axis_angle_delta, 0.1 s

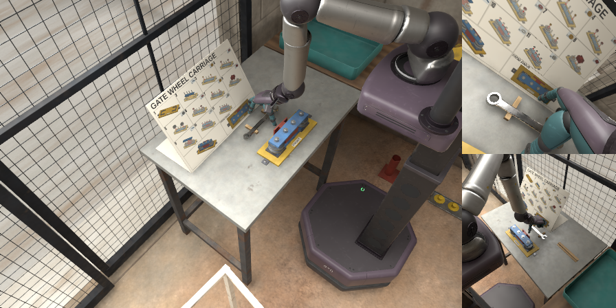R 483 151 843, 1 0 -100, 100 1 1, 96, tips 15 -12 123, 24 102 125, 6 106 126, -10 40 66, -21 39 60. Base. Camera -75 898 1883, 42 -42 -81, -76 -65 -6

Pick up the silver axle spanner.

position: 0.0 0.0 0.0; rotation: -0.02 0.02 1.00 1.5; thumb: 0.0 0.6 0.1; index: 0.0 -0.3 -0.1; middle: 0.0 -0.5 0.0; ring: 0.0 0.0 0.0; little: 0.0 0.0 0.0
base: 0.0 0.0 0.0
